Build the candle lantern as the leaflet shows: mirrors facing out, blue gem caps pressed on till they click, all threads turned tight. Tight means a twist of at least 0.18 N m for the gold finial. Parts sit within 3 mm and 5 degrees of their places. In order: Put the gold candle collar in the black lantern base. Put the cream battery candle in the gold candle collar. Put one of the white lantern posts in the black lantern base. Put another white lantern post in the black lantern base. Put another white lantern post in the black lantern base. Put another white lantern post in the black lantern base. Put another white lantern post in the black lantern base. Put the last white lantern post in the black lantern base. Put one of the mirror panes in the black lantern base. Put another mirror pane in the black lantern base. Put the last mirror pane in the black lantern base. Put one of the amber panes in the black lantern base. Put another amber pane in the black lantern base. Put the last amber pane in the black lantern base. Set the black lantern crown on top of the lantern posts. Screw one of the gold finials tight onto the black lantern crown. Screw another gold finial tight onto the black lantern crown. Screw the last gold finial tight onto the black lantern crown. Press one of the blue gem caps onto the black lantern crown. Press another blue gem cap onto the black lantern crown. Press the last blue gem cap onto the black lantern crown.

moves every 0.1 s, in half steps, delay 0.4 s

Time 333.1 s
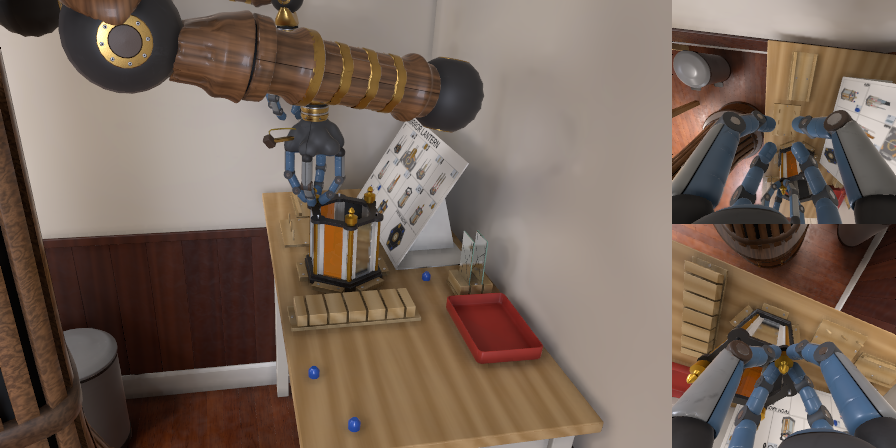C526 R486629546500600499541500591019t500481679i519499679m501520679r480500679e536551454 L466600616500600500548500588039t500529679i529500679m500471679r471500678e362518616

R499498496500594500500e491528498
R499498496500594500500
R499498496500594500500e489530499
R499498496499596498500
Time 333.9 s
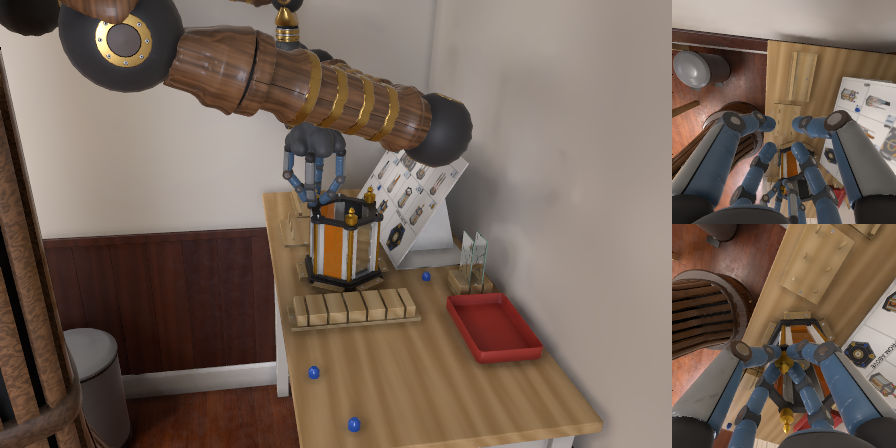C526 R486630546499600500595500469019t500481679i520499679m501519679r481500679e532564452 L466600616500600500548500588039t500529679i529500679m500471679r471500678e362518616

hold
Rt500511494i483500491m500484491r516499492
R499498498500496500500t500505498i493500497m500493497r507500497
R499498498500492500500t500499500i501500500m500501500r499500500
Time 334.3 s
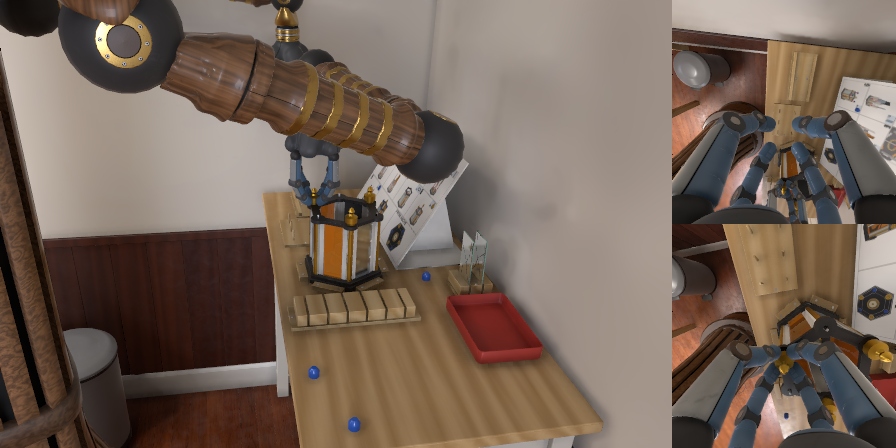C526 R486630546499600500571500429019t500481679i520499679m501519679r481500678e531568452 L466600616500600500548500588039t500529679i529500679m500471679r471500678e362518616

R499498496500488500500t500499500
R499498496500472500500t500498499i502499499m501501499r499500499e505484503
R499498498500454500500t500498499i502499499m501502499r498500499
R499498498500434500500t500496500i504499500m501504500r495500500
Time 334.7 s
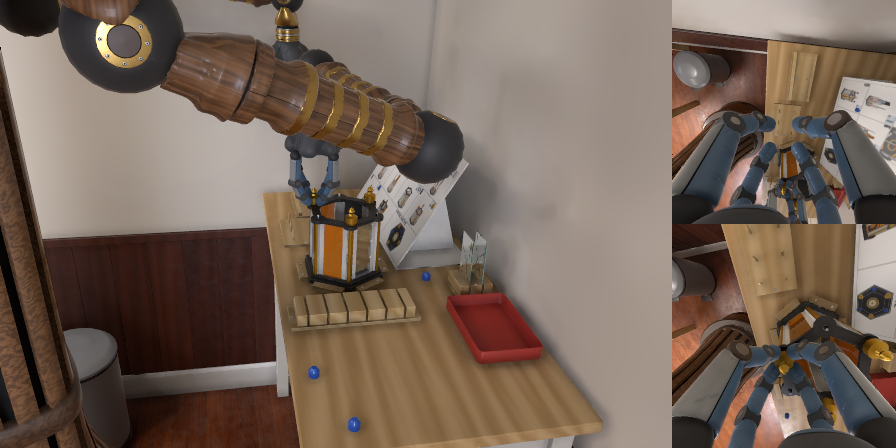C526 R486629546500600499573500431020t500480679i520499679m500520679r480500679e531568452 L466600616500600500548500588039t500529679i529500679m500471679r471500678e362518616

R499498496500416500500t500495500i505500500m500506500r494500500e510470505
R501496496500408500500i504501500m499505500
R501496496501406502500t500498500m499503500e510468505
R499498498501406502500m499501500
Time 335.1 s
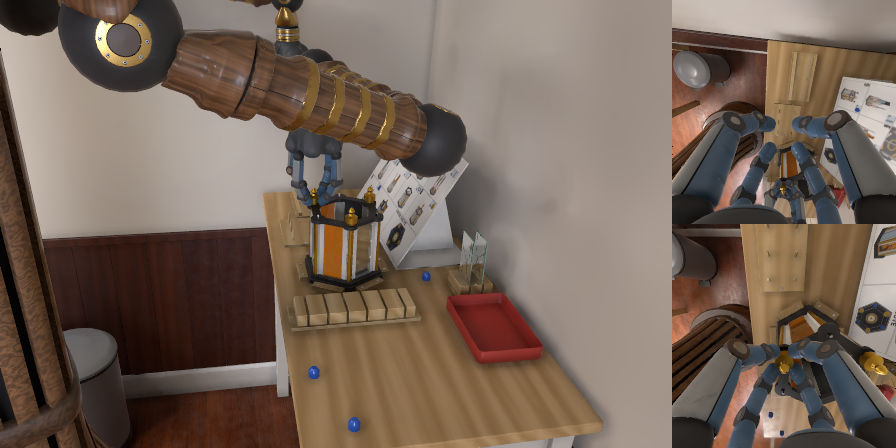C526 R486629546500600499589500454025t500477678i523499679m501522679r478500678e532564453 L466600616500600500548500588039t500529679i529500679m500471679r471500678e362518616

R499498498500408500500e506472507
R499498498500408500500
R499498496501406502500e506474505
R501498496501406502500
